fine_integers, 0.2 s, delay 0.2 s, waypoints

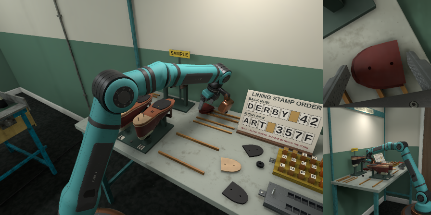R 814 -367 47, 18 29 -94, 86 -52 0, 87. Camera -123 -499 611, 78 34 -52, 36 -93 -7
81445,-36691,4652,-25561,-14435,-4512,8662

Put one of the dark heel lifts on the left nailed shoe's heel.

81582,-36550,4158,-25493,-14473,-4451,6062
